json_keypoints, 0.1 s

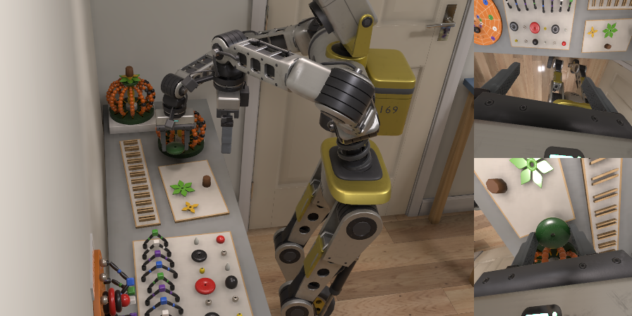R 476 -154 95, 0 0 -100, 99 13 0, 57. L 336 225 408, 0 0 -100, 0 -100 0, 110. Base. Camera 373 1330 1160, -5 -80 -60, -100 2 5
{"right": {"points": [475.6, -153.6, 214.5, 437.7, -158.8, 94.5, 513.9, -148.8, 94.6]}, "left": {"points": [335.9, 224.6, 527.7, 336.1, 159.6, 407.7, 335.9, 289.6, 407.7]}, "base": [0.0, 0.0, 0.000]}

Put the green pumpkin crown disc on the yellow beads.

{"right": {"points": [474.1, -189.0, 263.9, 441.0, -190.6, 143.8, 507.8, -188.0, 144.0]}, "left": {"points": [335.9, 224.5, 527.8, 336.1, 159.5, 407.7, 335.9, 289.5, 407.8]}}
